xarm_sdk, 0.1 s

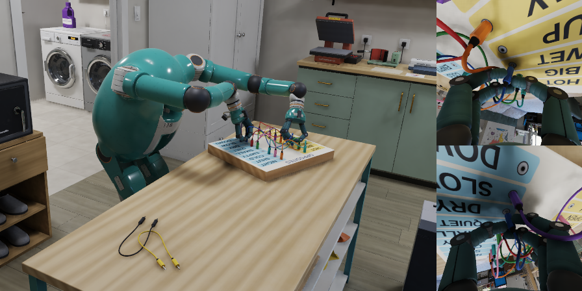R 458 102 68, 37 20 -91, -2 98 21, 0, tips 0 -11 130, 12 11 132, -12 -2 127. L 633 185 69, 19 -49 -85, 76 62 -19, 0, tips 0 11 130, 12 -11 133, -12 1 126. Base. Camera 1202 -1525 705, -45 82 -35, 87 50 6
right.set_servo_cartesian([457.8, 101.7, 67.8, 167.2, 21.6, 176.3])
right.set_gripper_position(0)
right.move_thumb(0.0, -10.8, 129.7)
right.move_index(11.5, 11.5, 132.4)
right.move_middle(-11.5, -2.0, 126.7)
left.set_servo_cartesian([632.7, 185.3, 69.4, -167.4, 29.4, 135.4])
left.set_gripper_position(0)
left.move_thumb(0.0, 10.6, 130.0)
left.move_index(11.5, -11.3, 132.9)
left.move_middle(-11.5, 1.4, 126.3)
base.move(0.0, 0.0, 0.0)

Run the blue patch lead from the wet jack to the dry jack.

right.set_servo_cartesian([458.1, 101.8, 60.7, 167.3, 21.5, 176.3])
right.move_thumb(0.0, 8.8, 115.1)
right.move_index(11.5, -10.4, 119.0)
right.move_middle(-11.5, -9.5, 121.2)
left.set_servo_cartesian([633.0, 185.0, 63.1, -167.3, 29.3, 135.5])
left.move_thumb(0.0, -8.3, 116.0)
left.move_index(11.5, 9.8, 119.9)
left.move_middle(-11.5, 8.4, 122.2)
base.move(0.0, -0.1, 0.0)
